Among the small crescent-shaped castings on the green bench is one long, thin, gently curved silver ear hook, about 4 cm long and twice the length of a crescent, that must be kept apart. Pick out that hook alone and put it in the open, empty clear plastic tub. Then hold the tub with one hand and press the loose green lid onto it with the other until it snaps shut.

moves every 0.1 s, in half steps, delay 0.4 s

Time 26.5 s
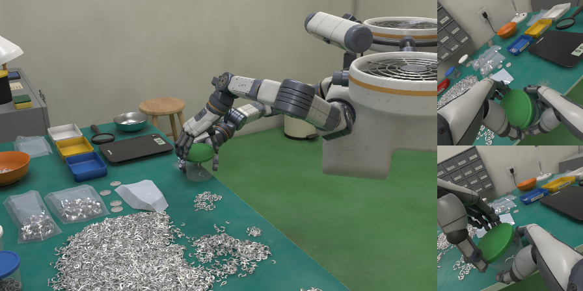C523 R479661589495552415400500505076t515500625i524592625m506591626r490543556l478541551e543647686 L479646585501599513597495524088t514505624i522402625m504402625r488408621l472406607e541592527

L498508501
L499508503
L501506506
L502504508
L500502509498500501500
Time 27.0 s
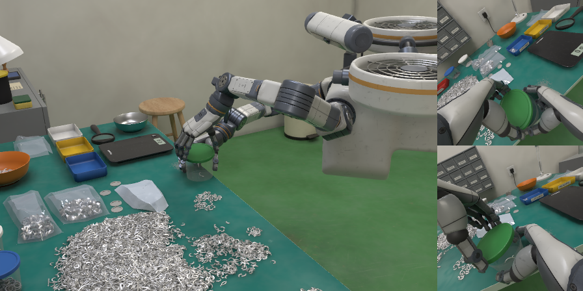C523 R479661589495552414400500505076t515500625i524592625m506591626r490543556l478541551e543647686 L479647585501599514597496525088t514505624i521402625m504402625r487408621l472406607e540592527

L501502511
L500502509496500500500
L501502506489500501500t503464500r500503501
L500504504485500500500
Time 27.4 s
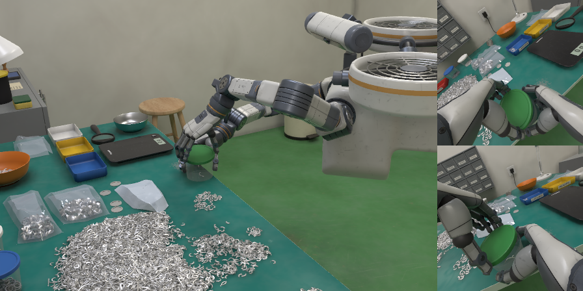C523 R479661589495552414400500505076t515500625i524592625m506591626r490543556l478541551e543647686 L479648586500599514597496525088t514505624i521402625m504402625r487408621l472406607e540591528

L500506504483500501500
R499500498 L501508502485500500500
L500510500
L499512498
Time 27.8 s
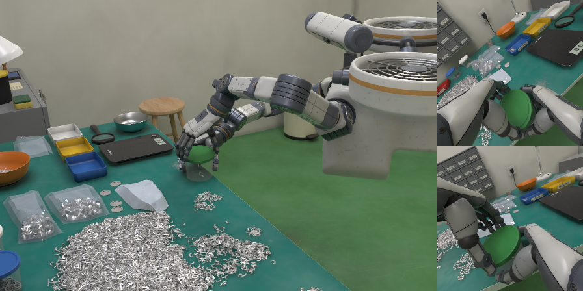C523 R479661589495552414400500505076t515500625i524592625m506591626r490543556l478541551e543647686 L479648587500600508597498526088t515505624i521402625m504402625r487408622l472406607e538588532

L501514497
L501518497
L501520497
L501524497
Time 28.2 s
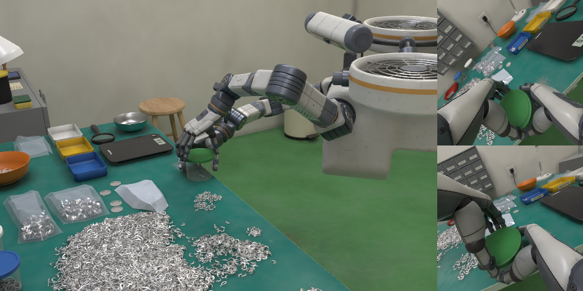C523 R479661589495552415400500506076t515500625i524592625m506591626r490543556l478541551e542647686 L479650587499600499597501525088t515505624i521402625m504402625r487408622l472406607e536586535

L501526497
R498502501 L500500500500500500500t501462500m500509501r501503500
L501500497501500497500
hold
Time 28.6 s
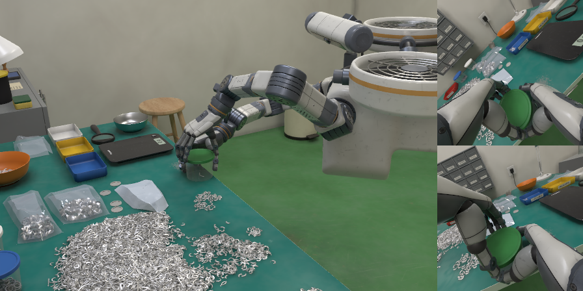C523 R479661589495552415400500506076t515500625i524592625m506591626r490543556l478541551e542647685 L479650587498600500597502526088t515505624i521402625m504402625r487408622l472406607e536586535

R500500500 L500502500
hold
hold
Rt501509501i500494501m500495500 L502502499t501470501i500517502m501508500r500503500
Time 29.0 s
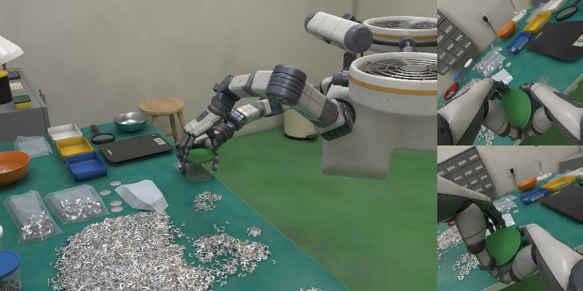C523 R479662589495551414400500505076t515500625i524592625m506591626r490543556l478541551e543647686 L479650587499600500597501525088t515505624i521402625m503402625r487408622l472406607e536586535

Rt500503500i500498500m500498500 Lt500489501i500506501m500503500r500501500
Rt500499500i500501500m500501500 Lt500501500i500499500m500499500r500499500l500499500
Rt500497500i500503500m500503500 Lt500503500i500497500m500497500r500497500l500497499
Rt500496500i500505500m500505500 Lt500504500i500496500m500495500r500495500l500496498
Rt500491499i500510500m500511500r500499502l501498502 Lt500506499i500493499m500493500r500490500l500491495
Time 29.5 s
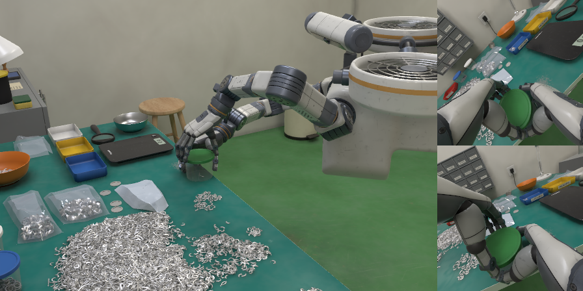C523 R479662589495552415400500505078t515499625i524592625m506591626r490543556l478541551e542647686 L479650587499600500597501526090t515506624i521401625m504401625r487408622l472406607e536586535

Rt500494500r500498506l501498505 Lt500504499i500496499m500495500
Rr500499505l500499504 Li500499500r500492500l500494497
R501500502r500499503l500499503 L499498498l499495497
R500492515r500500502l500500502 L499482498
R500480533r500500502 L497462495
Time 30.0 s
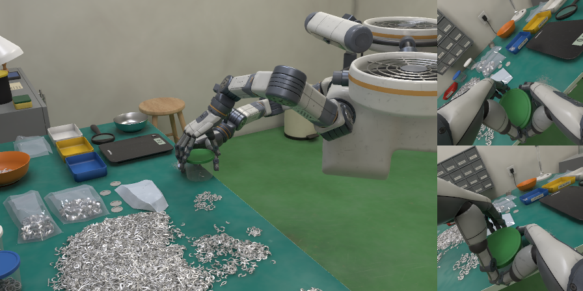C523 R479662589495552414400500505095t515491624i524602625m506600626r490542557l479540552e543647686 L479651587499600500597501525096t515511623i521393624m503394625r487399622l473401605e536586535

R502468552r500500502l501500502 L493444481t500499500
R502460565r500500502 L489434463
R501460568r500500502l500500502 L485440450
R502460565r500500502 L483452440
